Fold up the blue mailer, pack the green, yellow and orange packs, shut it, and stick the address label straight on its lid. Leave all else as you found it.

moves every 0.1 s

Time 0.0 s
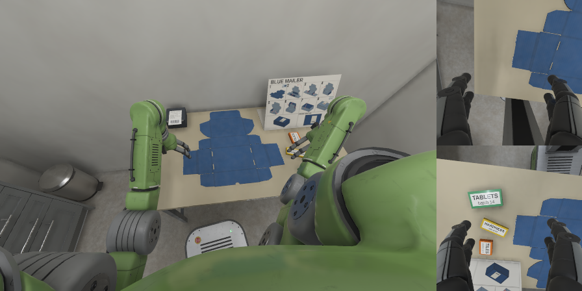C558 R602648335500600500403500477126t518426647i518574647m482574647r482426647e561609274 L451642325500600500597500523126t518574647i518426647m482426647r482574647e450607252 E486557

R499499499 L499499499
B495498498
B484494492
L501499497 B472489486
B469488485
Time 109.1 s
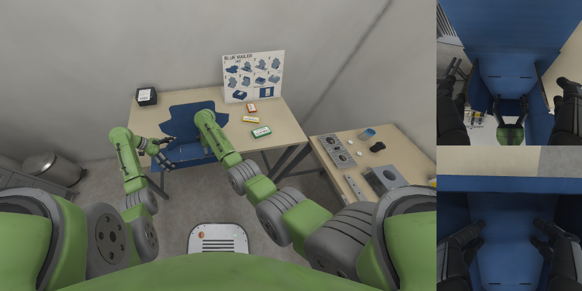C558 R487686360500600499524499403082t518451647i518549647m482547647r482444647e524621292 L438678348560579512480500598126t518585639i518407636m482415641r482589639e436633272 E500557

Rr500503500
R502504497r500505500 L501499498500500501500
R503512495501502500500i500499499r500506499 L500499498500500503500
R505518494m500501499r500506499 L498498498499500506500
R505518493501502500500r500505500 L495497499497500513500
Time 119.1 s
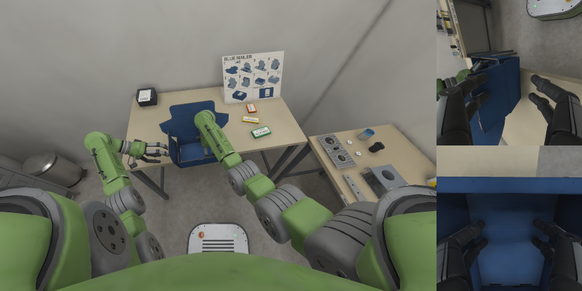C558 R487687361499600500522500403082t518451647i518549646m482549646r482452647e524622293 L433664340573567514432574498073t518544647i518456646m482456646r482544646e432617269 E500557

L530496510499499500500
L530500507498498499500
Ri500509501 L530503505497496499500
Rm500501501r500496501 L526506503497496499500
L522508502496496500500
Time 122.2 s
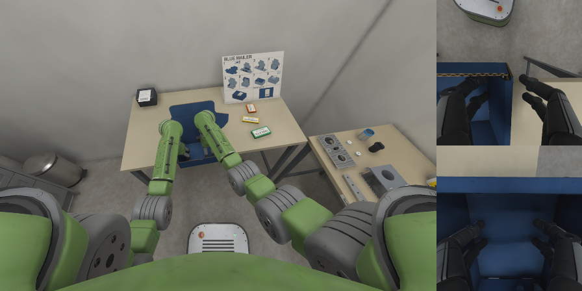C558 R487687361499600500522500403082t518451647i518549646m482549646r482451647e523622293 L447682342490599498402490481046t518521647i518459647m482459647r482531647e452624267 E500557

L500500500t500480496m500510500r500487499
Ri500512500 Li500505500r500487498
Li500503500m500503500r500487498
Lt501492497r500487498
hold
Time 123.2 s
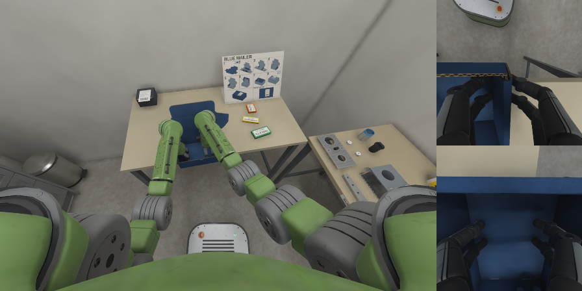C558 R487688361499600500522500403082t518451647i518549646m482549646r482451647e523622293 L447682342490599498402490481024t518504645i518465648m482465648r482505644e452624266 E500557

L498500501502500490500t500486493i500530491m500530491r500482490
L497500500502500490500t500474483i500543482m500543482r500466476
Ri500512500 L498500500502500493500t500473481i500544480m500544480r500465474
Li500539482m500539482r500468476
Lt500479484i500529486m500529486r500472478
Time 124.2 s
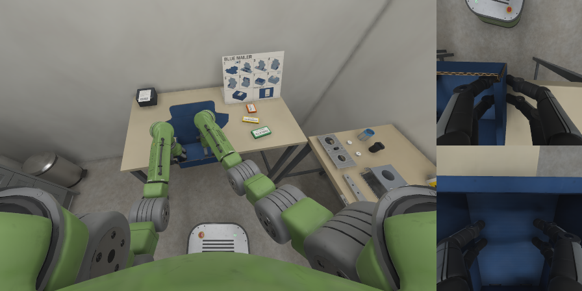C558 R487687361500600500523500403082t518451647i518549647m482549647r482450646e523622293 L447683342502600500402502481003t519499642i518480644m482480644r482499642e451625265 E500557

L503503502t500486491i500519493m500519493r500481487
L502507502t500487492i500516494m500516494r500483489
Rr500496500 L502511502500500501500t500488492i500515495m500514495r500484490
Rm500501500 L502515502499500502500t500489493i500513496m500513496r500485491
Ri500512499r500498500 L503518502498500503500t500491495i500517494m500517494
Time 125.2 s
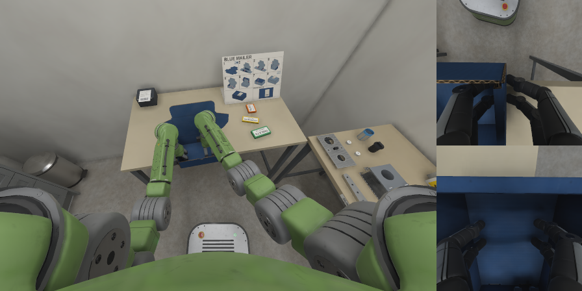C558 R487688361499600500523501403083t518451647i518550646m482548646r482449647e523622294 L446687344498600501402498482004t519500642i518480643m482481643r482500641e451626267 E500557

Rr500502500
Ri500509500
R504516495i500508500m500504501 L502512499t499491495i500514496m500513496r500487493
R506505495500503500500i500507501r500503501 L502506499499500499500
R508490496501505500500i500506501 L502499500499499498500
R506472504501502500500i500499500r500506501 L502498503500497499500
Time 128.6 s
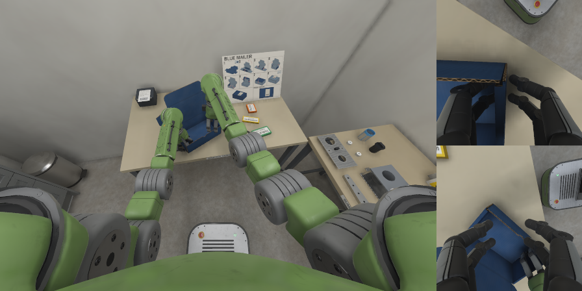C558 R496657380499600501486501401055t518465647i518536647m482535647r482466647e524602307 L451686363500600500421500438021t518511644i518473645m482473645r482509643e451618285 E500557

Lt500519503i500489502m500489502r500520504
Rr500499500 Li500494501m500494501r500513502
Lt500505501i500500501m500499501
Li500502501m500502501
R507500496502506501500 L502487499501501500500i500504501m500504501r500502501
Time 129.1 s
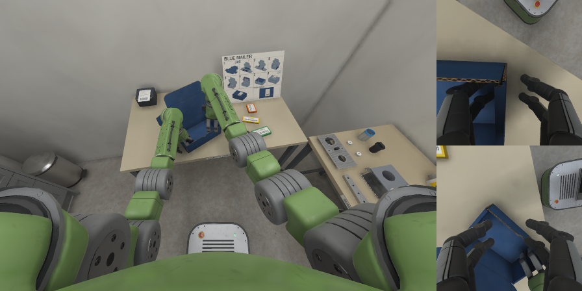C558 R496657380499600501485501401056t518464647i518536647m482536647r482464647e524602307 L451686363500600500421500438044t518527647i518467647m482466647r482526646e451618285 E500557

R519502489506517505500 L506462501501502500500i500504500m500505500
R531504482510526508500 L508440501500502500500i500505500m500505500
R538503478512531510500 L506431500500502500500i500504500m500505500
R542502477512532510500 L503434499505506501500i500503500
R543503477512532510500 L500449498514515503500
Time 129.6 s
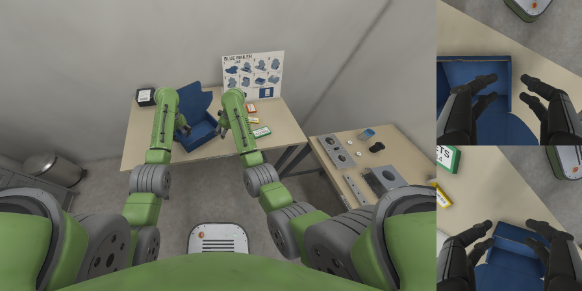C558 R512658372490597523440512421056t518464647i518536647m482536647r482464647e536621289 L453656364499600507417503445039t518527647i518472647m482472647r482527647e452608285 E500557

R544504476512532510500 L499462498522523506500
R546503475512532511500e515517471 L499466500526527508500e501527465
R548503475511532511500e521521448 L499463502527529509500
R550503475512532511500 L500461504527529511500
R551503475512532510500 L500465504523524511500
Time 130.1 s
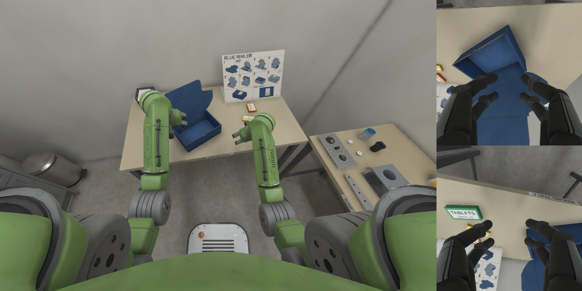C558 R537658360492587548405508470056t518464647i518536647m482536647r482464647e548633262 L452635367499586552400503493038t518527647i518472647m482473647r482527647e452618268 E500557

R552502475511532510500 L500480502513513507500
R545503478509527509500 L500494500504504502500
R525502487505515505500
hold
hold
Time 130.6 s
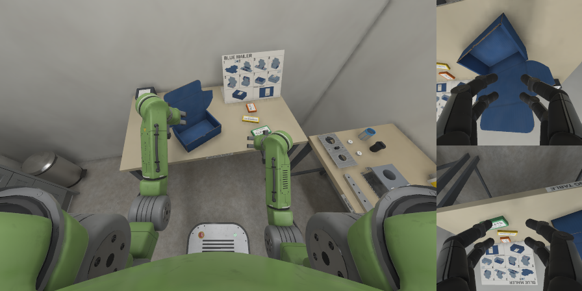C558 R552659354500581558400499501056t518464647i518536647m482536647r482464647e550636246 L452632368500582557400500501038t518527647i518472647m482473647r482527647e452620265 E500557

hold
hold
hold
R500499499
hold
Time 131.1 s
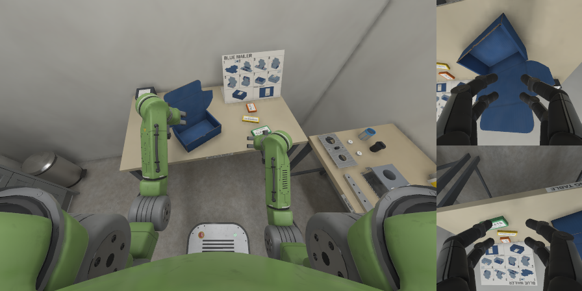C558 R552659354500581558400500501056t518464647i518536647m482536647r482464647e550636246 L452632367500582557400500501038t518527647i518472647m482473647r482527647e452620265 E500557

R499499500
hold
hold
hold
R500496499e500498501 L500495498e500496499
R500489499e500492501 L500488498e500489499
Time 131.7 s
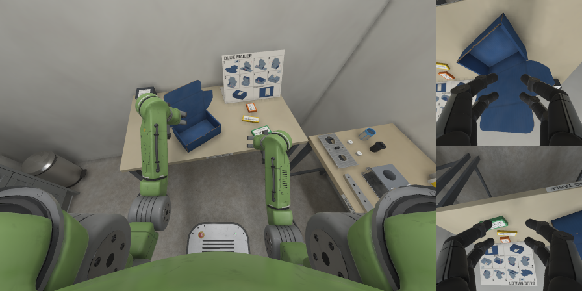C558 R552658354500582558400500501056t518464647i518536647m482536647r482464647e550636246 L452632367500582557400500501038t518527647i518472647m482473647r482527647e452620265 E500557

R500481499500501500500e500486502 L500481499e500483501
R500478499e500483502 L500478499e500482502
R500480499e500483502 L500480499e500482502
R500482499e500483501 L500483499e500483501
R500483499e500483500 L500484499e500484500
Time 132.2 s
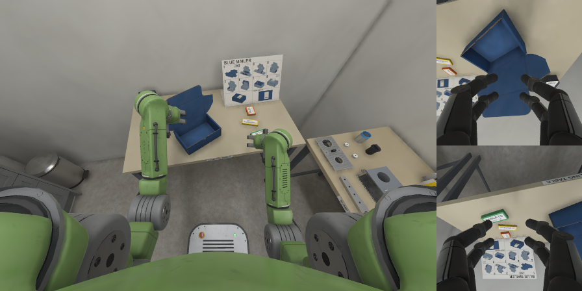C558 R552657354501582558400500502056t518464647i518536647m482536647r482464647e550636247 L452630367500582557400500500038t518527647i518472647m482473647r482527647e452618265 E500557

R500483499e500483500 L500482499e500483500
R500482499e500483501 L500482499e500483500
R500482499e500483501 L500483499e500483500
R500483499e500483501 L500483499e500484500
R500484499e500483500 L500483499e500484500
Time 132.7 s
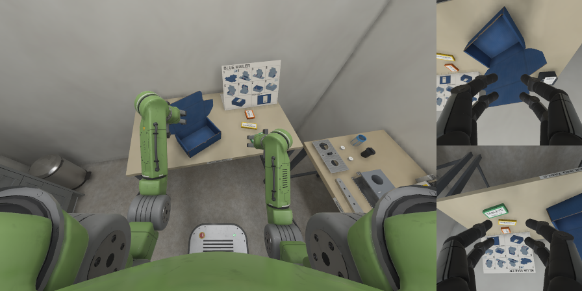C558 R552657353501582558400500502056t518464647i518536647m482536647r482464647e550636247 L452630367500582557400500501038t518527647i518472647m482473647r482527647e452619265 E500557

R500488499e500484499 L500488499e500486498
Re500490499 Le500492498
hold
hold
hold
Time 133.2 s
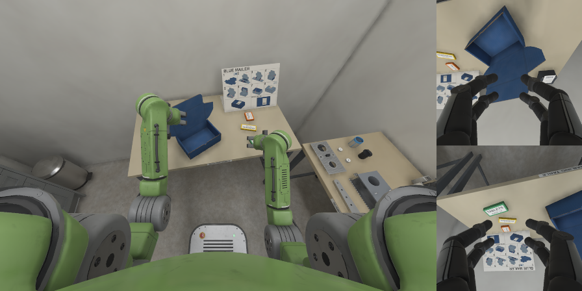C558 R552658354501582558400500502056t518464647i518536647m482536647r482464647e550637246 L452632367500582557400500501038t518527647i518472647m482473647r482527647e452620265 E500557

hold
B502498503
B509493512
L500499499 B519485527
B530478542
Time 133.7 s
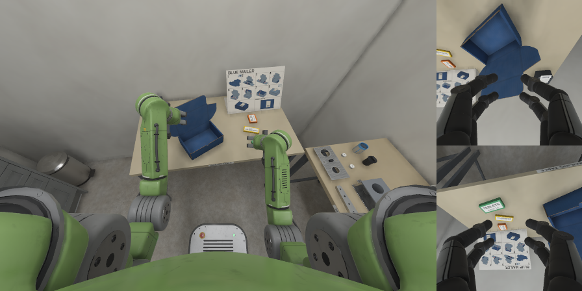C558 R552658355501581558400500502056t518464647i518536647m482536647r482464647e551637246 L453631368500582558400500500038t518527647i518472647m482473647r482527647e453620267 E500557

B540471554
B548467563
B552463569
B553463572
B552464570
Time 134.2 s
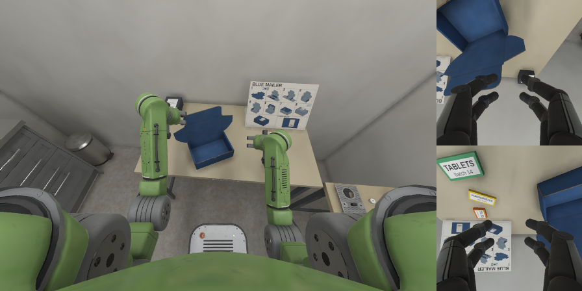C558 R551659353501582558400499502056t518464647i518536647m482536647r482464647e549637246 L452632367500582557400500501038t518527647i518472647m482473647r482527647e451620265 E500557

B549467565
B542471556
B533476546
B523483533
B512491517
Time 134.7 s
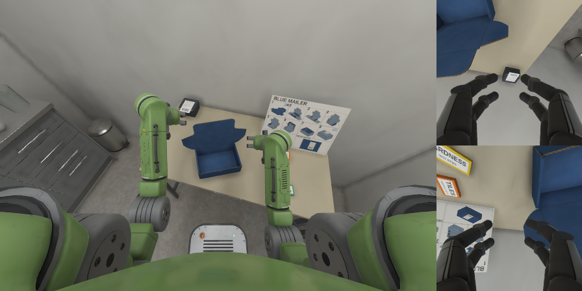C559 R551659352501582557400499502056t518464647i518536647m482536647r482464647e549636243 L452632366500582557400500501038t518527647i518472647m482473647r482527647e450619262 E500557

hold
hold
hold
hold
hold
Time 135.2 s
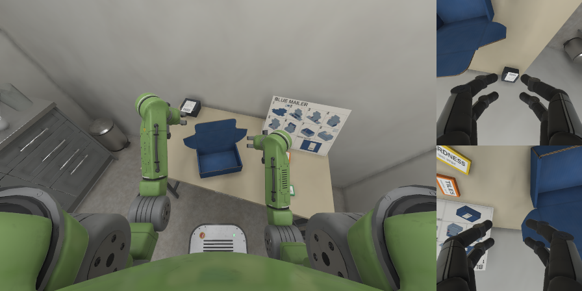C558 R552658354501582558400500502056t518464647i518536647m482536647r482464647e551637247 L453632368500582558400500501038t518527647i518472647m482473647r482527647e452620266 E500557

hold
hold
hold
hold
hold
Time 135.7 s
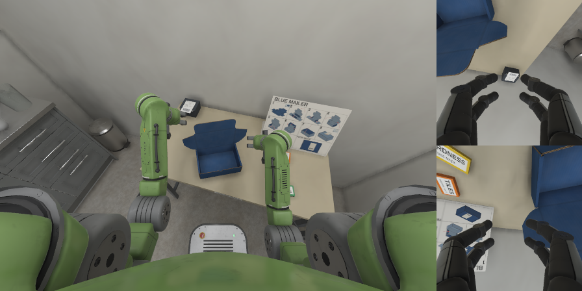C558 R552658353501582558400500502056t518464647i518536647m482536647r482464647e550637246 L452632367500582557400500501038t518527647i518472647m482473647r482527647e452620265 E500557

R518512493492488495500
R536526487484475491500
R547533484480469489500
R548533483480469489500
R548531481480469490500
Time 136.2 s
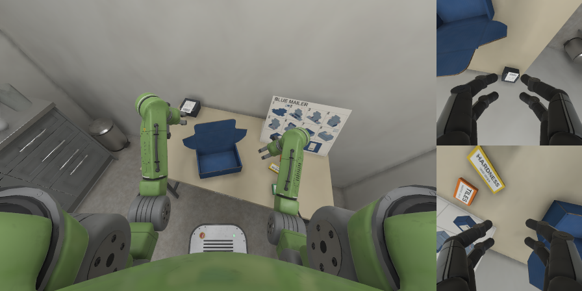C558 R571673346494595531410509457056t518464647i518536647m482536647r482464647e553635254 L452632367500582557400500501038t518527647i518472647m482473647r482527647e451620265 E500557

R549530480480468490500
R549529479480468490500
R546526481481470491500
R529516488487481494500
R511506495
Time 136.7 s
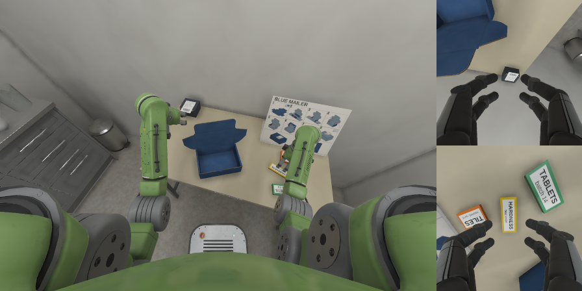C558 R591685337499600501440500420056t518464647i518536647m482536647r482464647e561634266 L452632367500582557400500501038t518527647i518472647m482473647r482527647e451620265 E500557

hold
hold
hold
hold
R499499500
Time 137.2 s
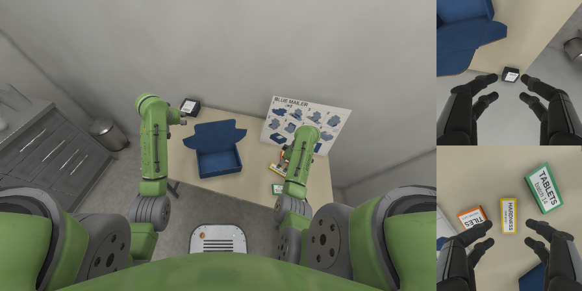C558 R591685337500600500440500420056t518464647i518536647m482536647r482464647e561634267 L452632367500582557400500501038t518527647i518472647m482473647r482527647e452620265 E500557

R499499501
hold
hold
hold
R499517498
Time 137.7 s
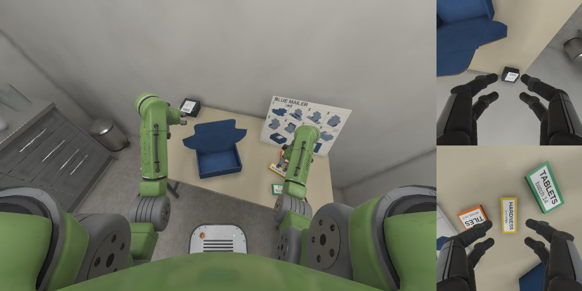C558 R591685337500600500440500420056t518464647i518536647m482536647r482464647e561634267 L452632367500582557400500501038t518527647i518472647m482473647r482527647e452620265 E500557

R499535498
R500544499
R500542500
R500534499
R500524499
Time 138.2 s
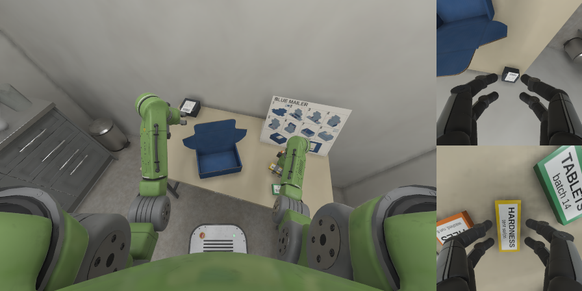C558 R591705337500600499440499420056t518464647i518536647m482536647r482464647e561637266 L452632367500582557400500501038t518527647i518472647m482473647r482527647e451620264 E500557

R500512499
hold
hold
hold
Rt500503500i500497500m500497500r500503500
Rt500505500i500495500m500495500r500505500
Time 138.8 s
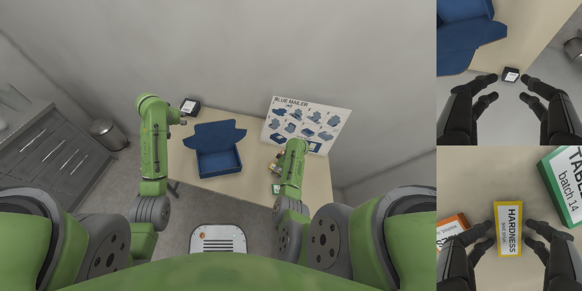C558 R591708337500600500440500420056t518464647i518536647m482536647r482464647e561638266 L452632367500582557400500501038t518527647i518472647m482473647r482527647e452620265 E500557

Rt500505500i500495500m500495500r500505500
Rt500505500i500495500m500494500r500505500
Rt500505500i500495500m500494500r500505500
Rt500505500i500495500m500494500r500505500
Rt500501500i500498500m500499500r500501500
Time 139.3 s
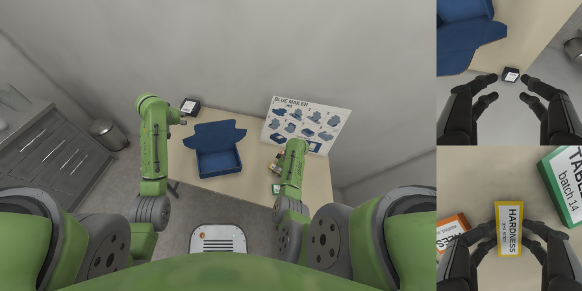C558 R591708337500600500440500420042t518471647i518530647m482529647r482470647e561638266 L452632367500582557400500501038t518527647i518472647m482473647r482527647e452620265 E500557

Rt500504499i500494498m500493498r500506498
Rt500508498i500488497m500487497r500512497
Rt500512497i500484496m500483495r500517496
R498495499t500511497i500485496r500516496
R492475500500503500500
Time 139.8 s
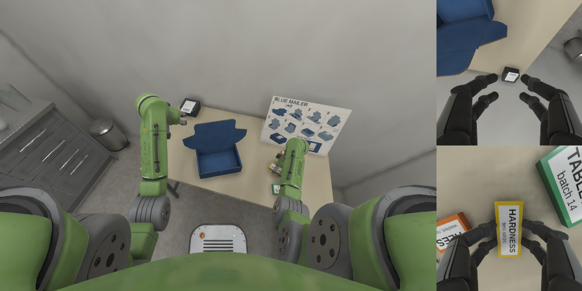C558 R591707337500600500440500420039t518472647i518528646m482527647r482472646e561638266 L452632367500582557400500501038t518527647i518472647m482473647r482527647e451620265 E500557

R483455501500507500500
R467453502500510499500
R451463503500513499500
R442473505500513500500
R439478506500512500500
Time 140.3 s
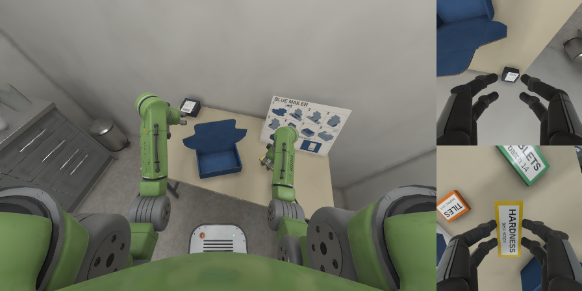C558 R569687339502600501425502434039t518473647i518528646m482527647r482472646e555635264 L452632367500582557400500500038t518527647i518472647m482473647r482527647e452620265 E500557

R438482506499512500500
R437484505499512501500e486494507
R436486505500511501500
R436487505500510501500
R436487505500511501500
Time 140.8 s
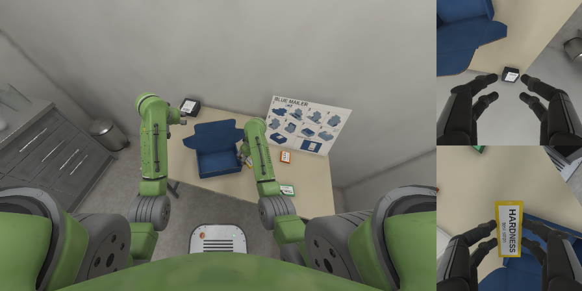C558 R537679343502600500414502450039t518473647i518528646m482527647r482472646e547631266 L452631367500582557400500500038t518527647i518472647m482473647r482527647e452619265 E500557

R436488505500511501500
R436490505500511501500
R436493505500512501500
R437499506501513502500
R439508505501514502500
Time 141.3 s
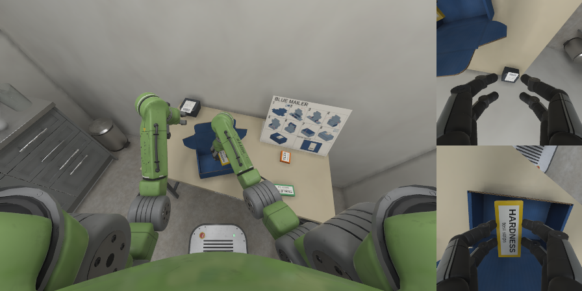C558 R504677346501600500405501470039t518473647i518528646m482527647r482472646e536624275 L452631367500582557400500500038t518527647i518472647m482473647r482527647e452619265 E500557

R453526503501512502500
R469543502501509501500
R486557501500506501500
R496559500
R502547499501500501500
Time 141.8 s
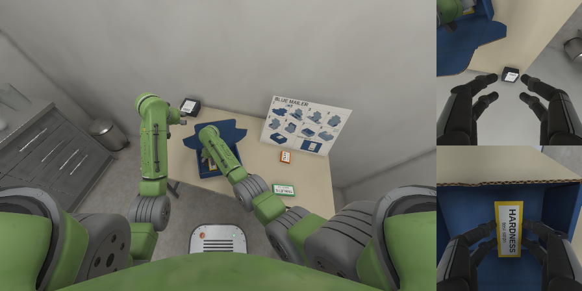C558 R492699347501600499402501482039t518473647i518528646m482527647r482472646e529626281 L452631367500582557400500500038t518527647i518472647m482473647r482527647e452619265 E500557

R502529499
R502513499
hold
hold
hold
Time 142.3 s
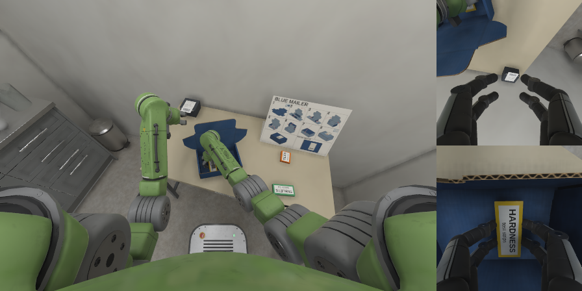C558 R493707347500600500402500481039t518473647i518528646m482527647r482472646e529627281 L452631367500582557400500501038t518527647i518472647m482473647r482527647e452619265 E500557

hold
hold
R501500499
R502500499
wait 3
Rt500505498i500493498m500492498r500508498
Rt500501500i500499500m500499500r500501500
Rt500499500i500501500m500501500r500499500
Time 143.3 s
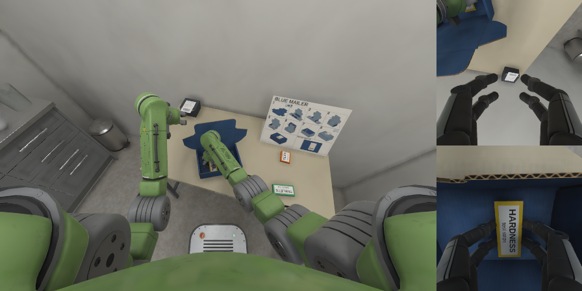C558 R493707347500600500402500481040t518472646i518528646m482528647r482472646e529628281 L452631367500582557400500501038t518527647i518472647m482473647r482527647e452619265 E500557

Rt500498500i500501500m500501500r500498500
Rt500498500i500502500m500502500r500498500
Rt500498500i500503500m500502500r500498500
Rt500495500i500506500m500506500r500495500
Rt500495500i500505500
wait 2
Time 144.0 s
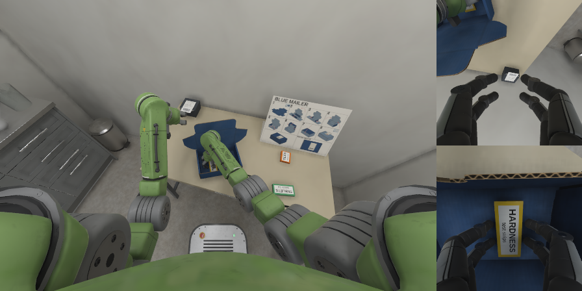C558 R493707347500600500402500481054t518465647i518535647m482535647r482465647e529628281 L452631367500582557400500501038t518527647i518472647m482473647r482527647e452619265 E500557

R501484499
R500457499
R504437498501497501500e505494493
R511433495501491500500e508495492
R528446489501482500500e515499486 Le500500500
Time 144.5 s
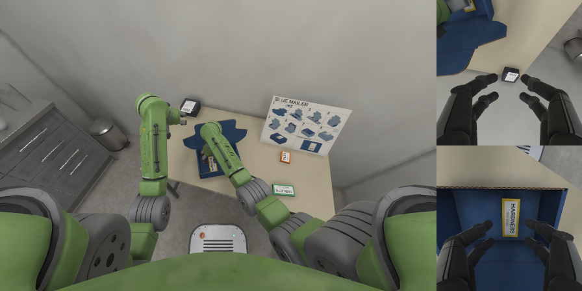C558 R495686346500600502403500476055t518464647i518536647m482535647r482465647e531627277 L452632367500582557400500501038t518527647i518472647m482473647r482527647e452620264 E500557

R547467482501474499500
R562487476501472499500
R567499474501474499500
R567504473501477499500
R567507473500478499500
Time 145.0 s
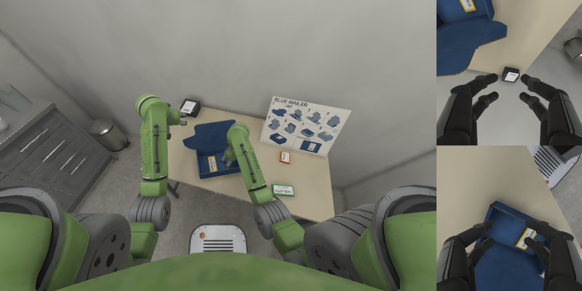C558 R524679335499600505423502436055t518464647i518536647m482535647r482465647e545633260 L452633367500582557400500501038t518527647i518472647m482473647r482527647e452620265 E500557

R566508473500479498500
R566508473500480498500
R566508473499480498500
R566507473499479498500
R565507472499479498500e501508484
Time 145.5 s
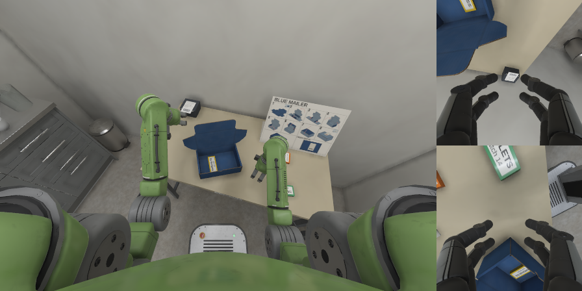C558 R558683322498600504451503413055t518464647i518536647m482535647r482465647e551637245 L452633367500582557400500501038t518527647i518472647m482473647r482527647e452620265 E500557

R565506471498478498500e499509490
R566506471498477498500e500505497 Le500499500
R566505471498476498500
R551505477498481498500
R526503487498490498500
